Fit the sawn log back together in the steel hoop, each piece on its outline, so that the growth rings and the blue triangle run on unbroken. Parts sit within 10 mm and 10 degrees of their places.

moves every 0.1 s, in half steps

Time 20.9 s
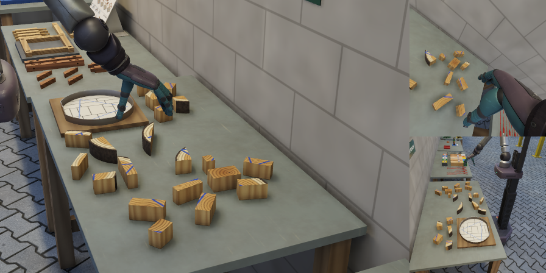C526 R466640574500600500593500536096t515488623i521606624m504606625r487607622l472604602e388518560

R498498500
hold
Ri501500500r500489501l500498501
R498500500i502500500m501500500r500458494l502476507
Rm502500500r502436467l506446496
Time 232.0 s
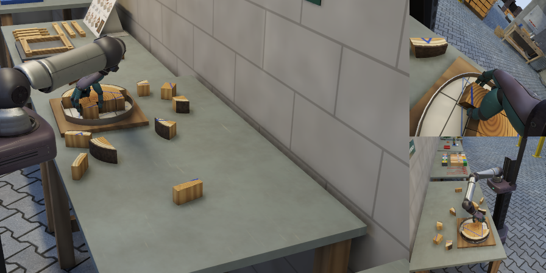C526 R394708739500600500407500464064t515507624i524586625m507586625r490540566l479539559e427633668

R500438484500504502500t500483500i500516500m500517500
R501438466500508502500i499513501m500517500
R501456432500518502500
R502474397500526502500t500497499i500504499e590450401
R502488369500534500500
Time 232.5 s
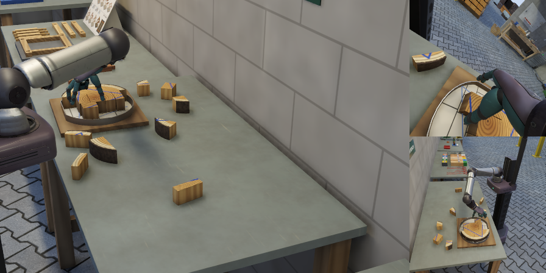C526 R394698732500600500404499471096t515491624i523601626m507604625r490540566l479539560e436624659

R502494355500538502500t500499500
R499500346500540502500i500502499
R499508346500542502500
R497514356500538502500
R499518373500534502500
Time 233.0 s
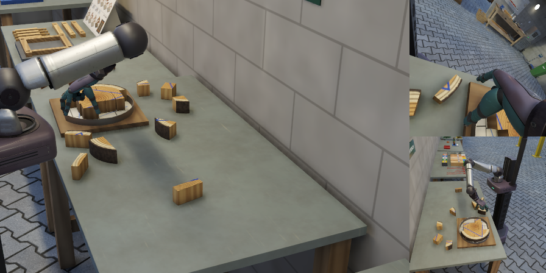C526 R395698704499600500400499497096t515490624i523599626m507604625r490540566l479539560e451612632

R497518403500524502500
R497516431498518500500
R498510459
R499506480
hold
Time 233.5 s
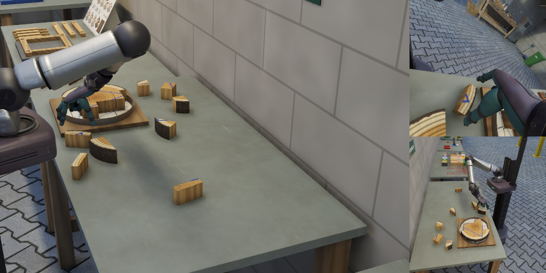C526 R394701690499600500400499510096t515490624i523599626m507604625r490540566l479539560e454608620

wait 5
R500500500
hold
hold
hold
R498508498e504512501
R496516497502500500500
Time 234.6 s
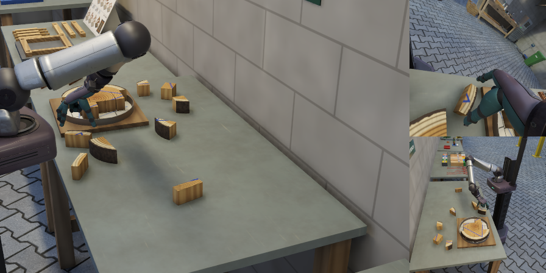C526 R394702690499600500400499510096t515490624i523599626m507604625r490540566l479539560e454609620

R496530499
R496538499t500507501i500500499m500495500
R498540500i500500499
R498538498i500501499m500495500
R500530498t500504500i501503498m500495500
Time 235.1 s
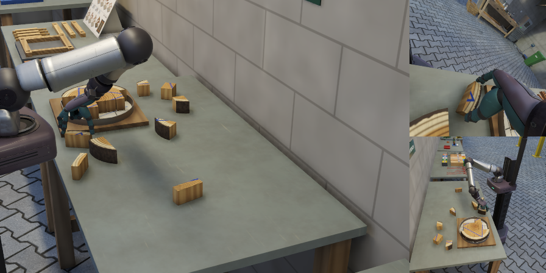C526 R394709690499600500400499510086t515496625i523596627m507599625r490540566l479539560e455614622

R500520498t500501500i501504498m500495500
R500512498t500499500i501508498m500495500
Rt500501500i500507498m499500500
Rt500511501i500501500m500496500r500500499l500500499
Rt501523502i499493502m500491500r500500497l501500497
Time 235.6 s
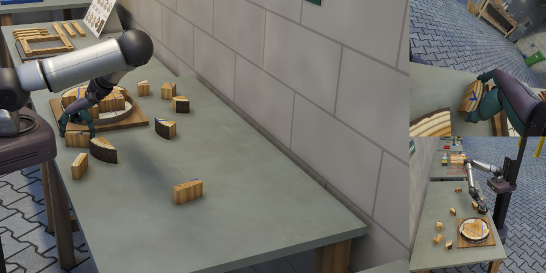C526 R394711690499600500400499510085t515498625i524601626m506596625r490540565l478539559e455615623

Rt501529501i499488503m500486500
Rt500526500m500485499r500500497l501501497
Ri500490502m500484499r500500497l501501497
hold
R498498498r500500497l500500498
R498486498r500500497l500500498
